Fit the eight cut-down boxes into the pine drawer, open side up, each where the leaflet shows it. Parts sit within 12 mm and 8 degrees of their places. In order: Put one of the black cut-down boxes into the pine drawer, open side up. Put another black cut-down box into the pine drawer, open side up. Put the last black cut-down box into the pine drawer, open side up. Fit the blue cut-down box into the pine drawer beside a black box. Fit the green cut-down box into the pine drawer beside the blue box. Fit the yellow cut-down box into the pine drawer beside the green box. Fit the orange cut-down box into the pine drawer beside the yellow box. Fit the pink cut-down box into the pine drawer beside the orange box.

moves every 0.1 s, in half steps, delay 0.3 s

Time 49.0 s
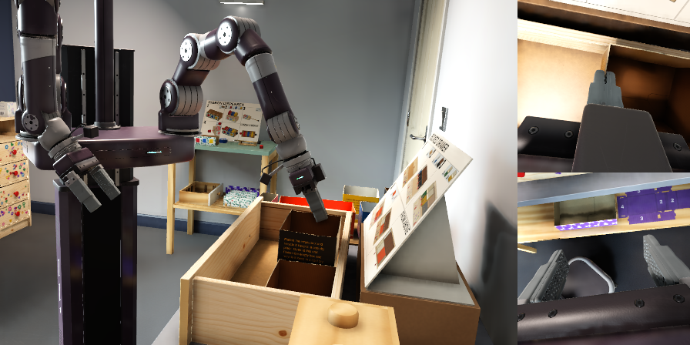C512 R417580510565576493489500401094e378467515 L541590516545589490478501403001e485484554

L500524488
L500516488
L502508489
L503504492
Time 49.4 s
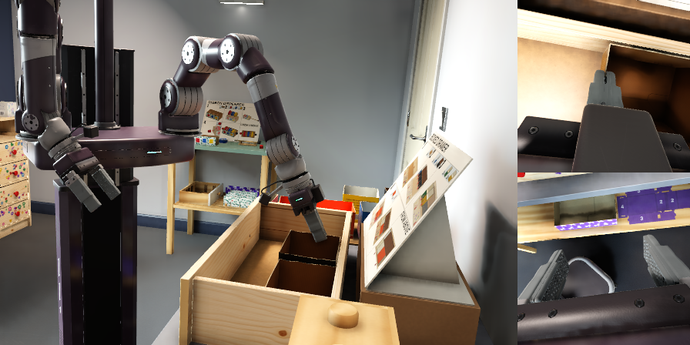C512 R417580510565576493489500401094e378467515 L541600515545589490478501403001e487493551

hold
hold
hold
L500498500
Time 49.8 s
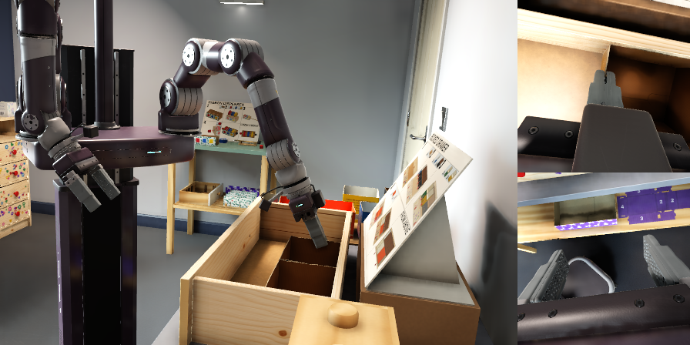C512 R417580510565576493489500401094e378467515 L542601513545589490478501403001e488495550

hold
hold
hold
L500500500500500500513
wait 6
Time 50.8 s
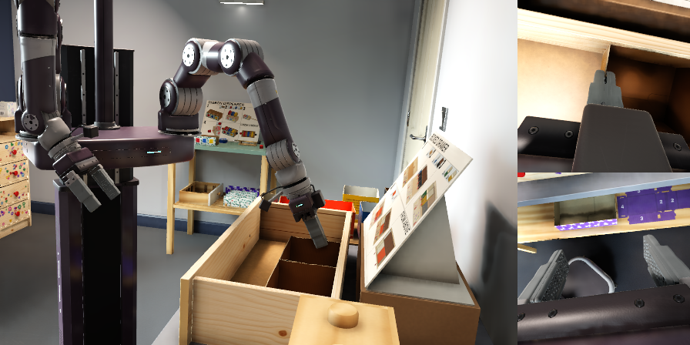C512 R417580510565576493489500401094e378467515 L542601513545589490478501403001e488495550

hold
L498486503
L499466502
L500444500498500499500
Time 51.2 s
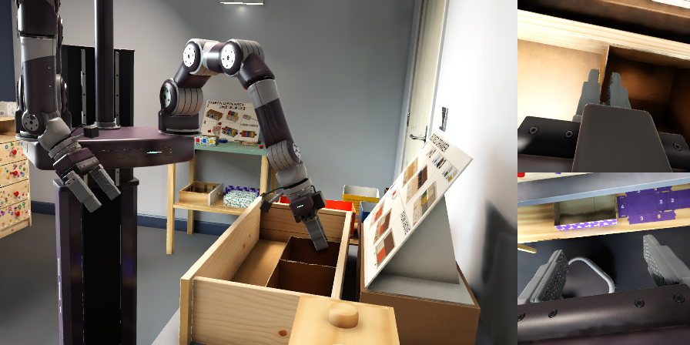C512 R417580510565576493489500401094e378467515 L542601513545589490478501403014e488495550

L500424500
L506418513
L522430540501498503500
L539448565
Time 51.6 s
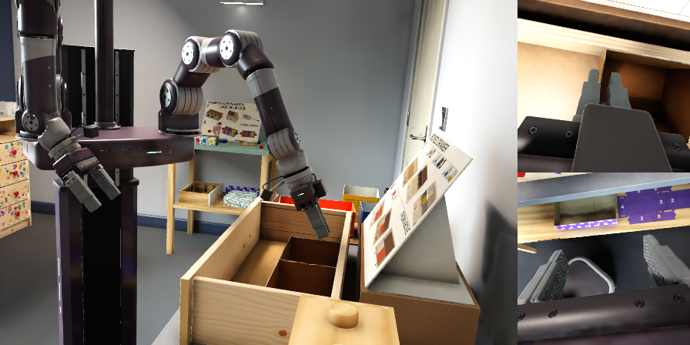C512 R417580510565576493489500401094e378467515 L542590513546588489477500403014e486486552

L552472582501496503500
L557490590
L556496592502496501500
L556494592
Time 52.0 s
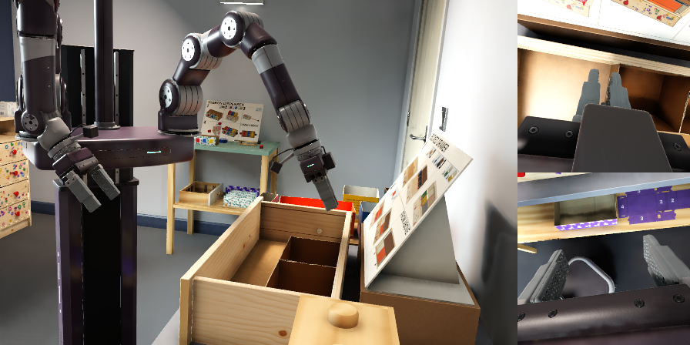C512 R417580510565576493489501401094e378467515 L548579523545589489478499402014e487477559

L554494591502498501500
L551496591502498501500
L549496595502498501500
L546498595502498501500
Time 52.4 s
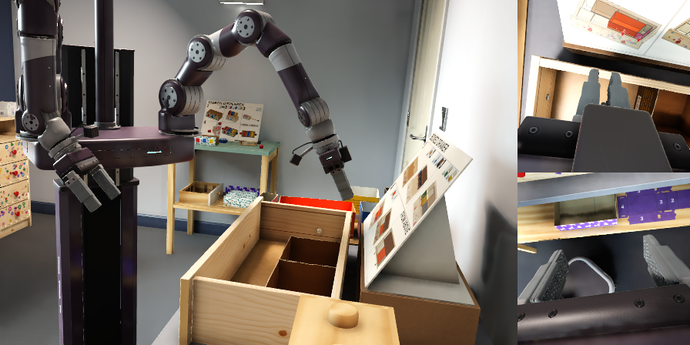C512 R417580510565576493489500401094e378467515 L562578545543590491481499402014e496475572

L541500597
L536502601
L530504602503498499500
L523508602
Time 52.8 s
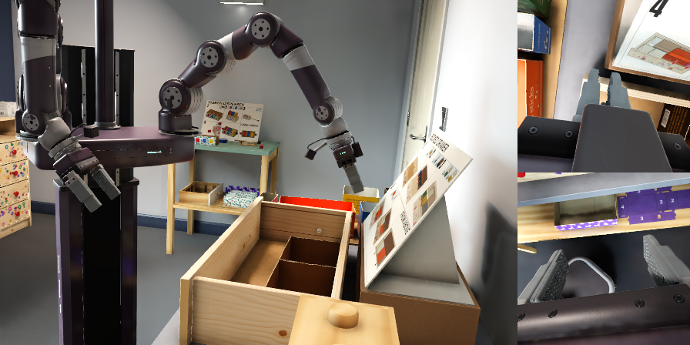C512 R417580510565576493489500401094e378467515 L573578566542590491482499402014e503475583

L516512602500498500500
L509516602
L502518594
L497518581503498499500
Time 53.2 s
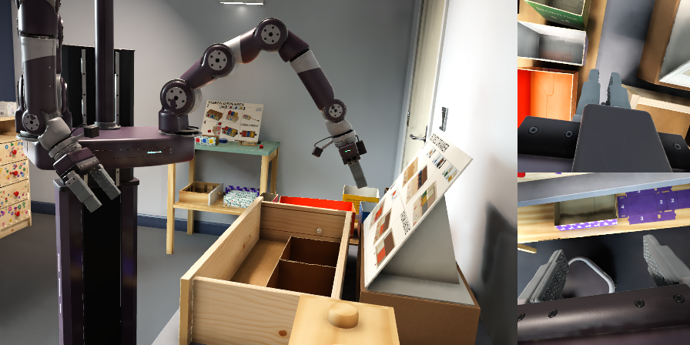C512 R417580510565576493489500401094e378467515 L579581588542590492483499401014e507478596

L493514564
L492510542
L494504520
hold
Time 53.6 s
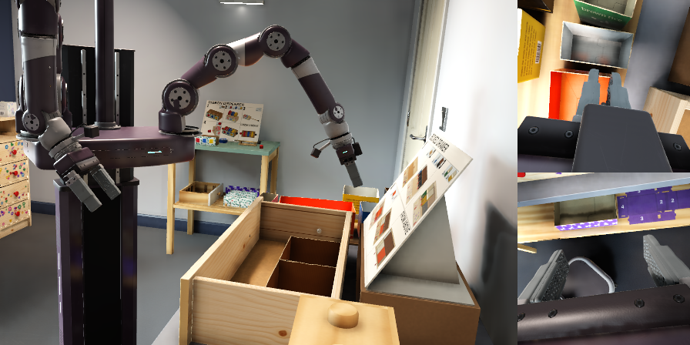C512 R417580510565576493489500401094e378467515 L579585604542591493484499401014e508480604

hold
hold
hold
L497498501 B499502500
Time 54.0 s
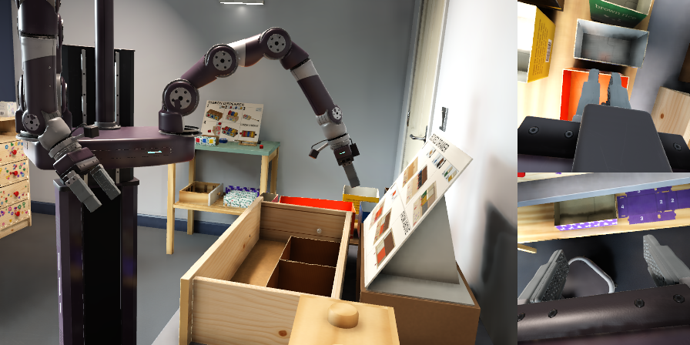C512 R417580510565576493489500401094e378467515 L579586608542590493484500401014e508482608

B498508500
B495519500
B492530500
L505504508499500502500 B490540499
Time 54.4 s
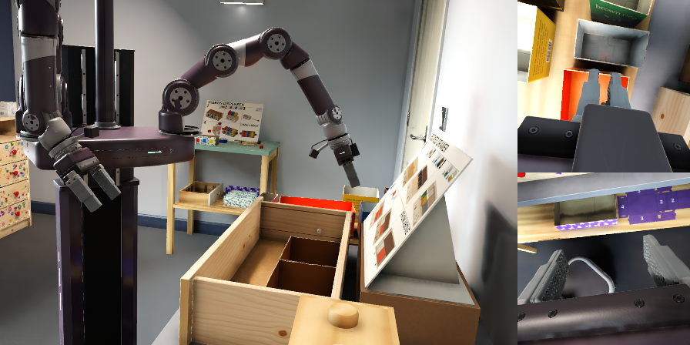C512 R417580511565576493489501401094e379467516 L579586609542590493484500401014e509482609

B488548499
B485555499
B484559499
B484561499
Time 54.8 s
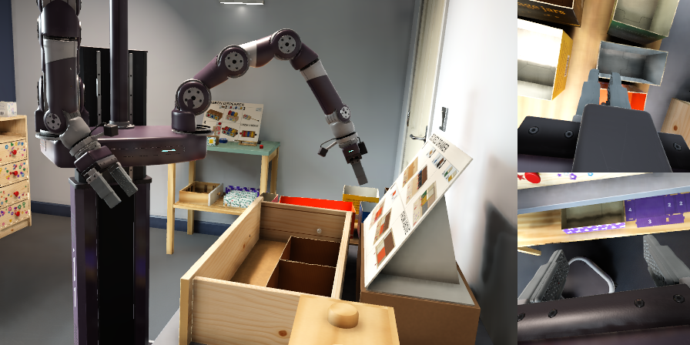C512 R429580524565576493489501401094e390467529 L591586622542591493484500401014e521482622

B484560500
B485558500
B486554499
B487548499
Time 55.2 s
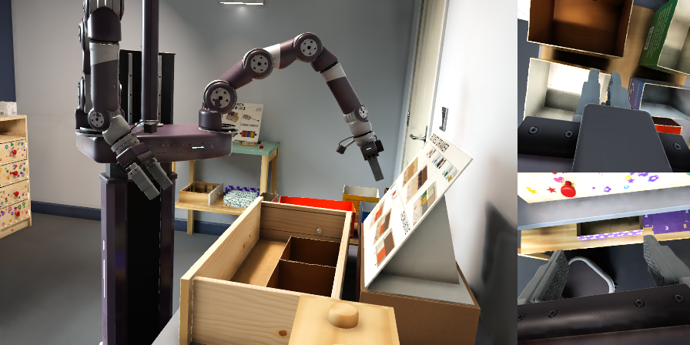C512 R447580546564576493488500401094e408467550 L609586643542591493484500401014e539482642

B489540500
B492530500
B495519500
hold
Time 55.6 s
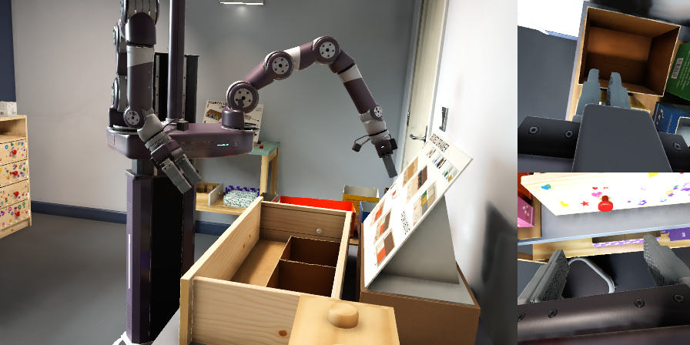C512 R462580562564576493488500401094e422467567 L624586660541591493484500401014e553481659

hold
hold
hold
hold
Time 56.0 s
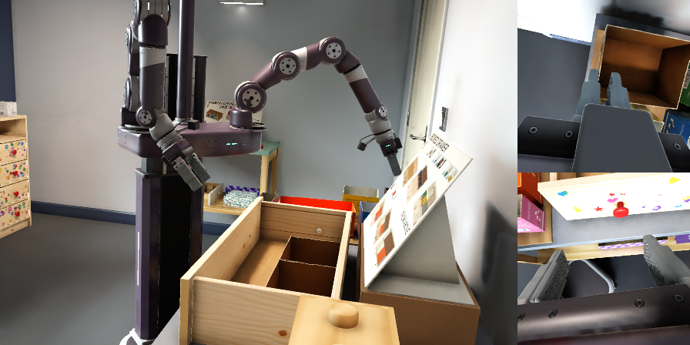C512 R465580566565576493488500401094e425467570 L627586663542591493484500401014e557481662

hold
hold
hold
L507512500
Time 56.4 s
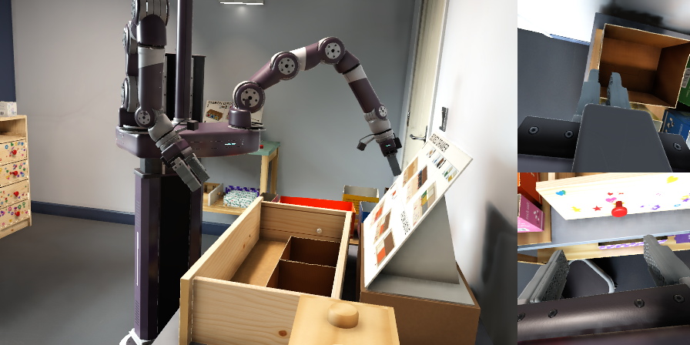C512 R465580566564576493488500401094e426467571 L627586663541591493484500401014e557482663

L518530502
L525540502500498500500
L528544501
L523542498
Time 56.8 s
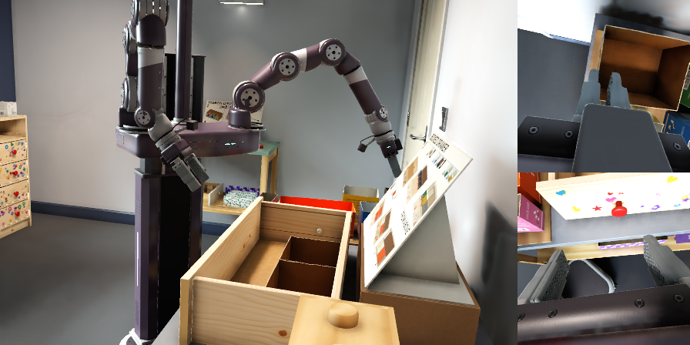C512 R465580566565576493488500401094e426467571 L629589663541591493484500401014e559485663

L517538496500500500500
L512530496
L508520498
L506508499
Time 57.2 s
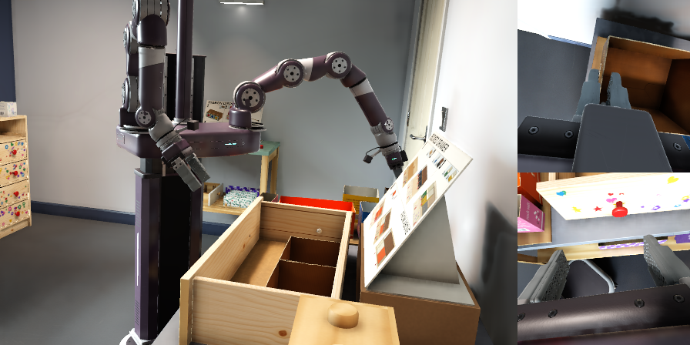C512 R465580566565576493488500401094e426467571 L635600663541591493484500401014e564496663

hold
hold
hold
L497498501
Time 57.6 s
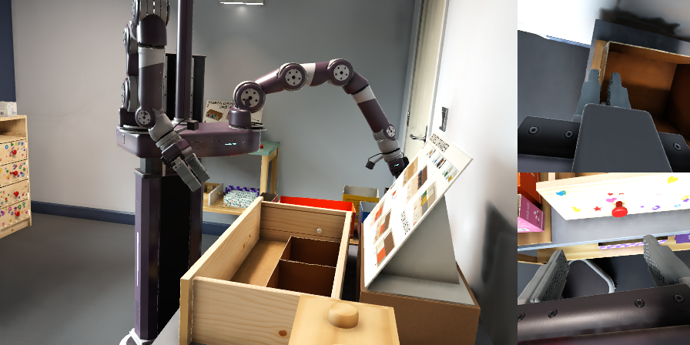C512 R465580566565576493488500401094e426467571 L636603663541591493484500401014e566499662

L497498501500500500486
hold
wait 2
L497494501
L499472502
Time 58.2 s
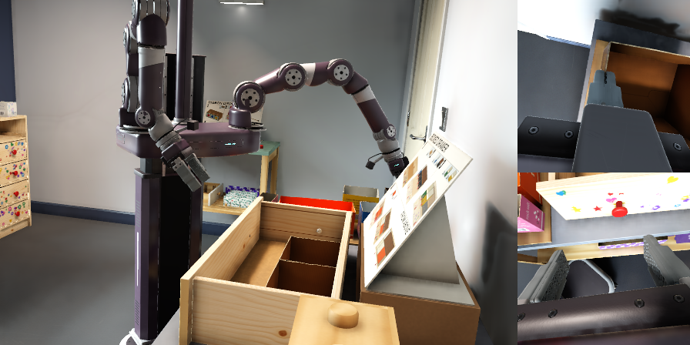C512 R465580566565576493488500401094e426467571 L636603663541591493484500401001e566499662

L499446502
L497424501
L496410500
L496398500500500500500
L493392496
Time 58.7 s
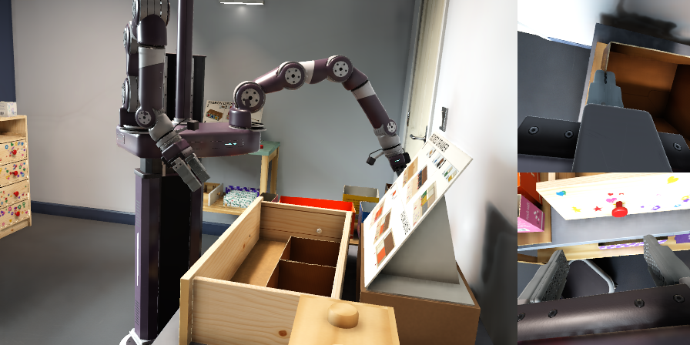C512 R465580566564576493488500401094e426467571 L636595663541591493484500401001e563491662

L478398482
L460412463
L441436444
L429458432500502500500
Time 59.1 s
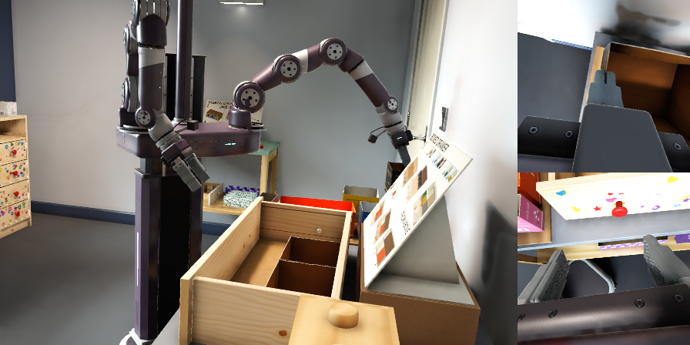C512 R465580566564576493488500401094e426467571 L636576662541591493484500401001e557481662

L424474426
L420486424499502502500
L419490423
L420494421499502502500
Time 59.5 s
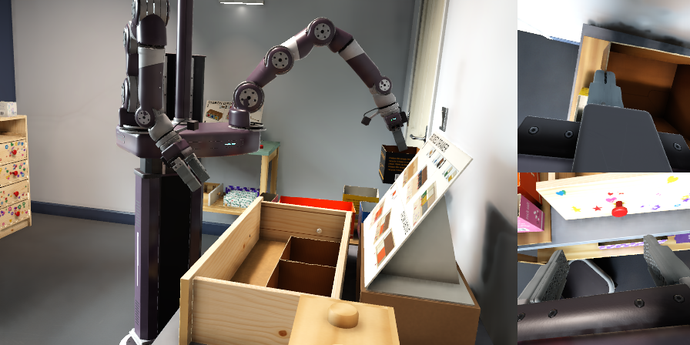C512 R465580566564576493488500401094e426467571 L623561649542590494484501401001e542464653

L421494419499504502500
L421496419
L419498418499502502500
L420500417
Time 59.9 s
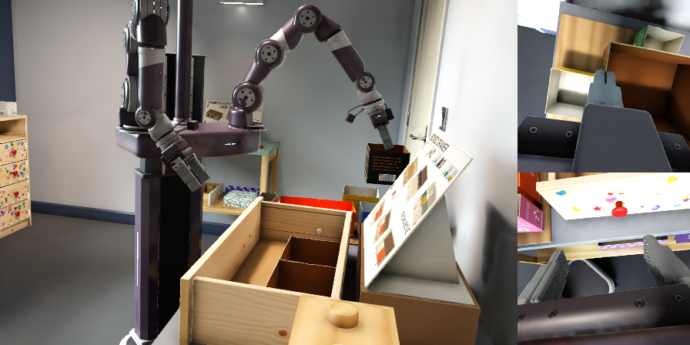C512 R465580566564576493488500401094e426467571 L606559632542590493483501402001e532457646

L420502417499502502500
L423504416499504502500
L424506414
L427508414
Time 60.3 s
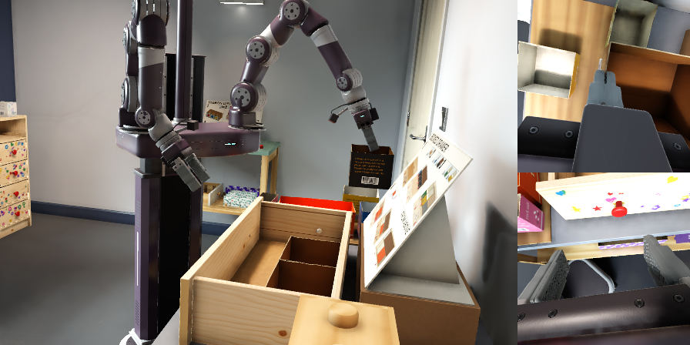C512 R465580566564576493488500401094e426467571 L589558615542590493482501402001e521455639

L429508413496502502500
L432510410496504502500e482508458
L436510410e486512451
L439512409e485518448
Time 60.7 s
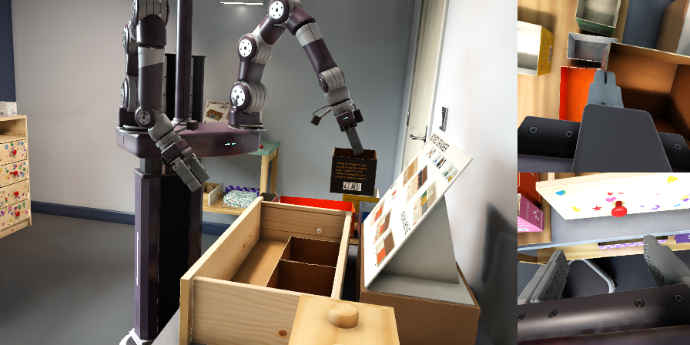C512 R465580566564576493488500401094e426467571 L574560596542590493480501402001e514457632

L442514404e486524444
L446514405e485526441
L452514411499502502500e487528442
L460512418e488528448
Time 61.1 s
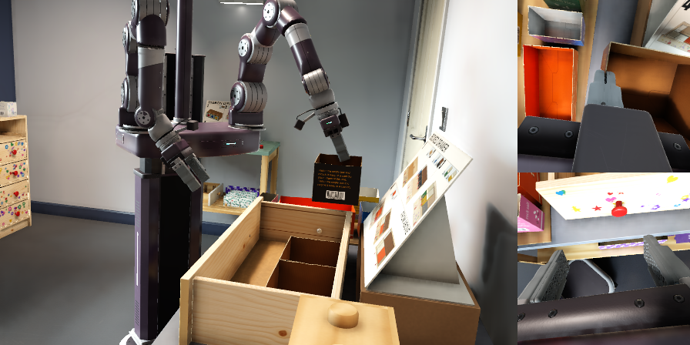C512 R465580566564576493488500401094e426467571 L560562576542590492479501402001e511460620

L469510433e490526456
L478508448e492522467
L487504473e497512482
Le499504494
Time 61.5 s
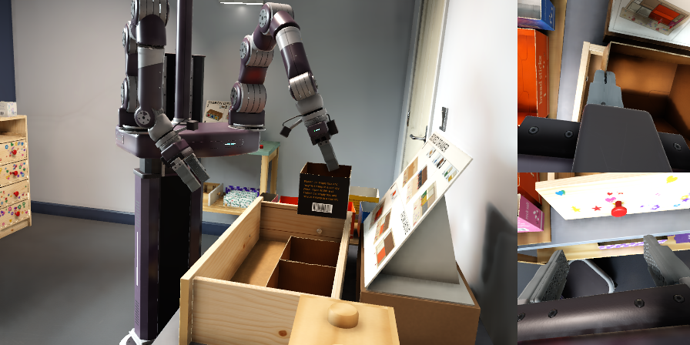C512 R465580565565576493488500401094e426467571 L551565557542591492479501402001e508466608

hold
hold
hold
L500500500
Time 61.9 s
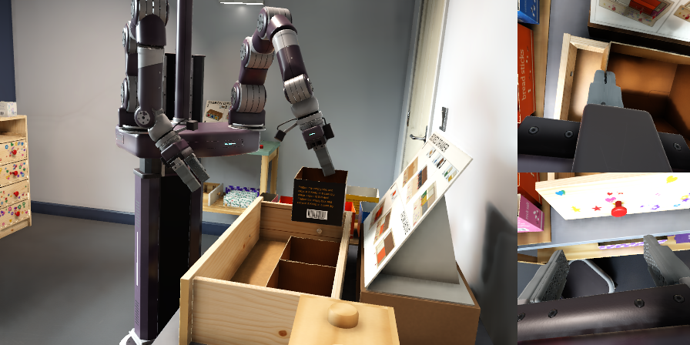C512 R465580565565576493488500401094e426467571 L549566552542591491479501402001e508468606

L501502503
L499508509499502502500
L498516511
L500524507
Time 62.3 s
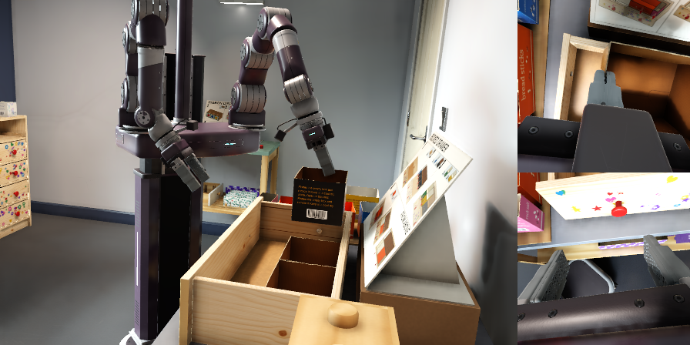C512 R465580565565576493488500401094e426467571 L549566552541591491478500402001e508468606

L501536503
L499552502
L499566502
L499574502
